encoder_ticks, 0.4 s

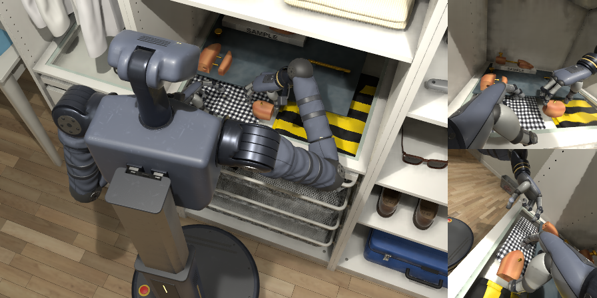R joints 19 35 -19 112 72 -89 -47, 430 -169 1012, 1 0 -100, 12 99 1, 76, tips 15 1 125, 24 92 126, 6 92 126, -10 41 66, -21 39 59. L joints -15 10 -27 130 15 -47 45, 388 -28 1029, 13 -78 -61, -99 -6 -14, 80, tips 15 2 124, 24 -91 125, 6 -96 125, -10 -40 66, -22 -39 60. Torso joints 845. Base. Camera -547 -356 2424, 48 16 -86, 26 -97 -4
2263,2451,1830,3325,2862,1036,1517,76,15,1,125,24,92,126,6,92,126,-10,41,66,-21,39,59,1881,2159,1738,3523,2218,1512,2559,80,15,2,124,24,-91,125,6,-96,125,-10,-40,66,-22,-39,60,845,0,0,2048

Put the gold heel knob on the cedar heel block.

2385,2358,1774,3258,2770,1029,1653,44,15,19,125,24,74,126,6,78,126,-10,40,66,-21,40,59,2052,2188,1617,3402,2245,1509,2691,65,15,-9,124,24,-86,125,6,-88,125,-10,-40,67,-21,-40,59,845,0,0,2048
